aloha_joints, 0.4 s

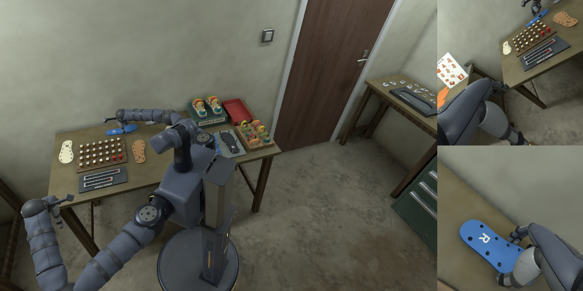R joints 83 30 -92 46 55 -64 68, 754 -364 -20, 1 -1 -100, 75 -66 1, 65, tips 15 6 124, 24 85 125, 6 88 125, -10 40 64, -21 39 58. L joints 94 83 -74 116 100 -71 -1, 459 332 168, 0 0 -100, -82 57 0, 96, tips 15 12 123, 21 -106 124, 4 -106 125, -13 -107 122, -28 -104 102. Torso joints 588. Base. Camera -344 578 1143, 28 -66 -70, -91 -42 4
[1.648, 1.453, -1.293, 2.017, 1.747, -1.240, -0.019, 1.00, 0.015, 0.012, 0.123, 0.021, -0.106, 0.124, 0.004, -0.106, 0.125, -0.013, -0.107, 0.122, -0.028, -0.104, 0.102, 1.448, 0.521, -1.602, 0.799, 0.952, -1.116, 1.183, 0.68, 0.015, 0.006, 0.124, 0.024, 0.085, 0.125, 0.006, 0.088, 0.125, -0.010, 0.040, 0.064, -0.021, 0.039, 0.058, 0.588, 0.000, 0.000, 0.000]

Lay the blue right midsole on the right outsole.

[1.649, 1.454, -1.293, 2.018, 1.747, -1.240, -0.018, 1.00, 0.015, 0.012, 0.123, 0.021, -0.106, 0.124, 0.004, -0.106, 0.125, -0.013, -0.107, 0.122, -0.028, -0.104, 0.102, 1.455, 0.528, -1.599, 0.812, 0.951, -1.125, 1.184, 0.50, 0.016, 0.015, 0.124, 0.024, 0.081, 0.125, 0.006, 0.084, 0.125, -0.010, 0.040, 0.060, -0.021, 0.039, 0.054, 0.588, 0.000, 0.000, 0.000]
